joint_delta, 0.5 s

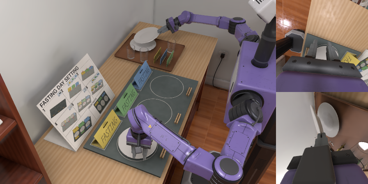R joints 53 75 121 66 117 43 -156, 643 -562 123, 80 26 -54, -51 -17 -84, 3. L joints 124 86 61 110 -48 -122 -19, 427 447 164, -4 10 -99, 99 11 -3, 32. Torso joints 716. Base. Camera 228 1014 1094, 25 -68 -69, -94 -34 0

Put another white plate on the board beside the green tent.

R520561498619477503561497 L500502500501500500499500 B500500500
